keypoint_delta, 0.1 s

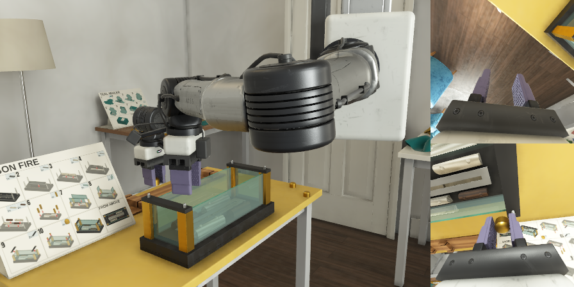R -182 361 1102, 1 100 0, -61 1 -79, 26. L -63 260 764, 0 100 0, 28 0 96, 44. Base. Camera 1369, -1 23 97, 100 3 0

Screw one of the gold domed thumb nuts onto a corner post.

R485510485482500480513499519 L500500500500500501500500501 B500500500
